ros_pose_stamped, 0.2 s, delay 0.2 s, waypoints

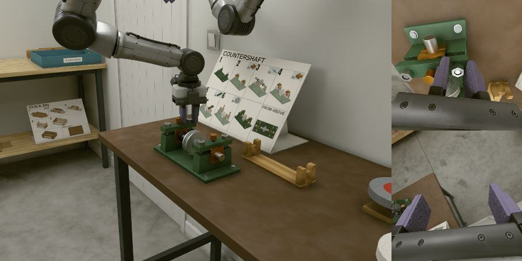R 593 -162 454, 25 72 -64, 94 -34 -1, 94. L 196 7 101, 0 0 -100, -31 -95 0, 25. Base. Camera -651 594 437, 76 -55 -34, -58 -81 2
right_pose: {position: {x: 0.5927, y: -0.1620, z: 0.4544}, orientation: {x: -0.742, y: -0.520, z: -0.343, w: 0.247}}
right_gripper: {position: 0.0940}
left_pose: {position: {x: 0.1963, y: 0.0066, z: 0.1010}, orientation: {x: -0.988, y: 0.154, z: -0.001, w: 0.001}}
left_gripper: {position: 0.0253}
base: {forward: 0.0000, left: 0.0000, turn_left: 0.000}

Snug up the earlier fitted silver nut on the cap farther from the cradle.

right_pose: {position: {x: 0.5928, y: -0.1620, z: 0.4546}, orientation: {x: -0.743, y: -0.520, z: -0.343, w: 0.247}}
left_pose: {position: {x: 0.1958, y: 0.0182, z: 0.1396}, orientation: {x: -0.999, y: 0.032, z: -0.001, w: 0.000}}
base: {forward: -0.0002, left: -0.0001, turn_left: 0.000}
